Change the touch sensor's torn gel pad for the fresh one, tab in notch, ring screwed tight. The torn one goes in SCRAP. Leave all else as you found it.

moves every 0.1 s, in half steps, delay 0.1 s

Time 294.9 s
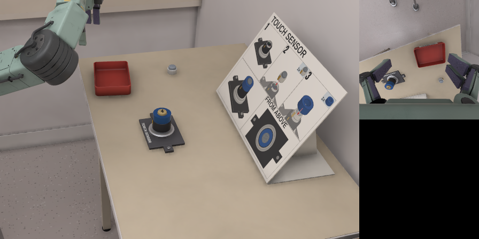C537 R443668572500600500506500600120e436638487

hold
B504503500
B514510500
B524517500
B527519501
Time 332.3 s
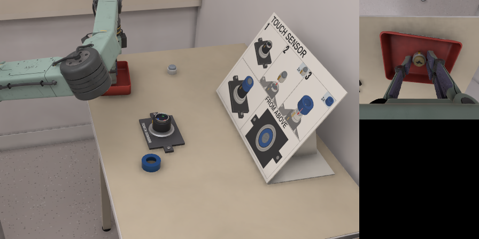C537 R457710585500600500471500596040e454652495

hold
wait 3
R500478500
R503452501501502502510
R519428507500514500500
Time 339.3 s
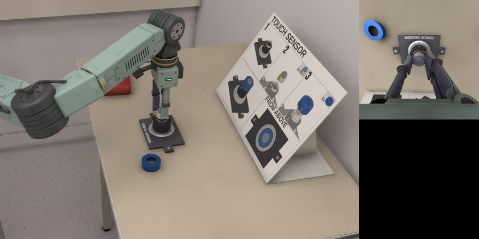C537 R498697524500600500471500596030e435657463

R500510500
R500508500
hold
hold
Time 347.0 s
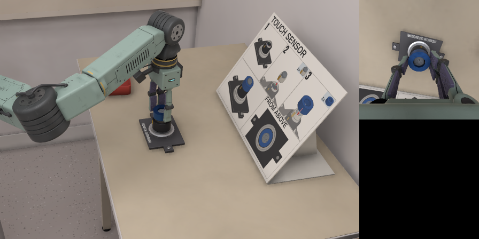C537 R498697524500600500451500587048e435659463

R500510500
R500506500
hold
hold
R500502500500522500500
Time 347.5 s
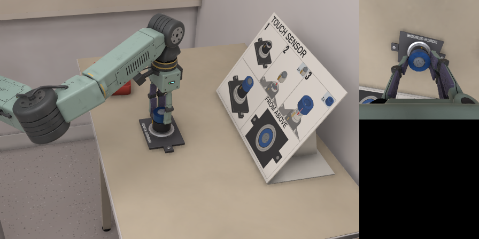C537 R498699524500600500451500587048e435659463

R500502500500550500500
R500502500500582500500
R500502500500602500500e490470504
R500502500500614500500
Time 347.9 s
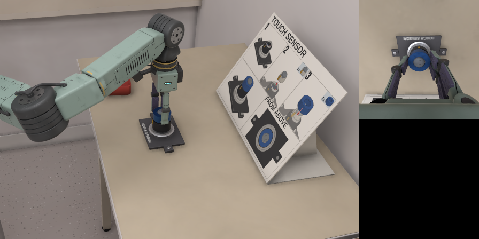C537 R498699524500600500491500600048e434656463

R500504500500618500500
R500502500500616500500
R500502500500616500500
R500502500500620500500e497488502
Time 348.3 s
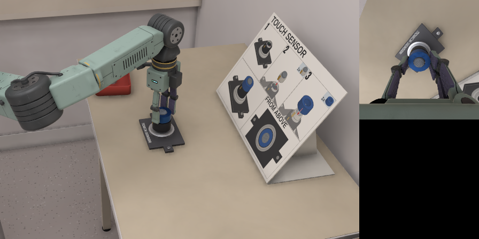C537 R498699525500600500568500573048e432649464

R500502500500620500500
R500502500501616502500e498496501
R499504498501616502500e502506499
R499502498500616500500
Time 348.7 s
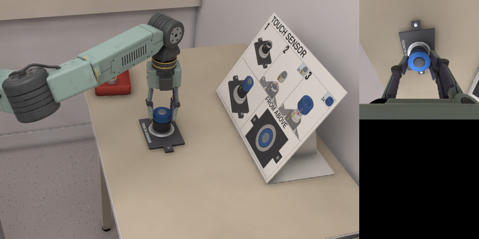C537 R498699525500600500600500507048e431648465

R499502498500616500500e503504501
R499502498499618503500
R499502498501618502500e506512499
R499502498500620500500
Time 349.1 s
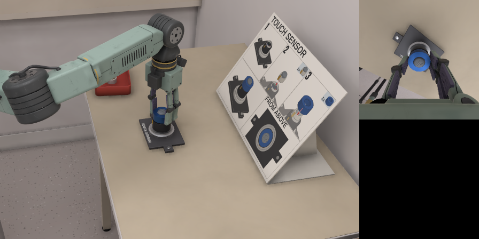C537 R498699525500600500564500423048e431648465

R499502498500618500500e502504499
R499502498501616502500e502506499
R499502498501618502500e500500500
R499502498501618502500e502504499
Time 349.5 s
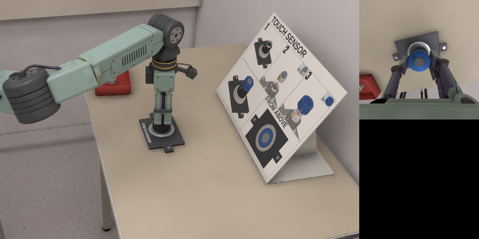C537 R498699525500600500496500400048e431648464

R499502498500616500500
R499502498500618500500e501506497
R499502498500614500500e501506497
R499502498500594500500
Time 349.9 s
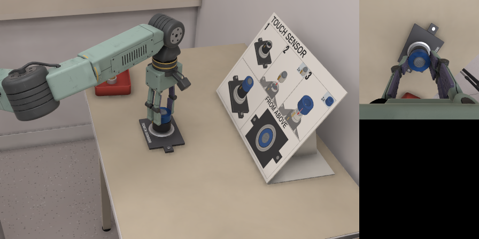C537 R498699524500600500423500437048e431647465

R499502498500570500510e497498499
R500502500500542500509
R500500500500518500500
R499496503500494500500
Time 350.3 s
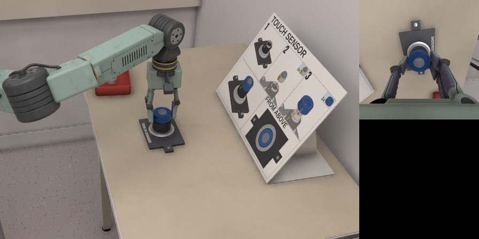C537 R498699524500600500401500485054e431648465

R498498501500474500500
R500500500500436500500
R502500499500402500500
R500500500500384500500
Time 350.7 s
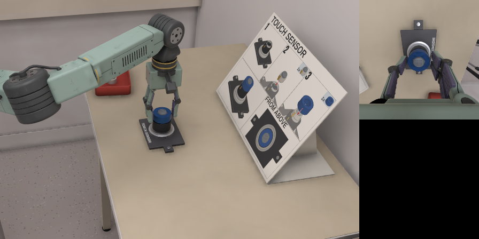C537 R498699524500600500410500456057e432650464

R500500500500382500500
R500500500500382500500e514536496
R501500502500380500500
R501502502500380500500e503506501
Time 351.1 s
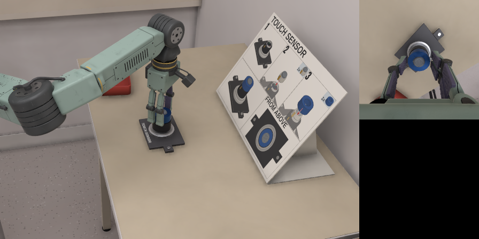C537 R498699524500600500474500403057e435657463

R500502500500380500500
R499500498500382500500e502506499
R500500500500378500500e497494499
R500500500500382500500
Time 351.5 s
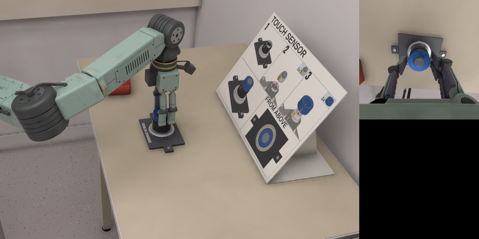C537 R498699524500600500548500412057e435658463

R500498500500380500500e503506501
R500500500500378500500e497496499
R500500500500378500500
R500500500500382500500e498492501
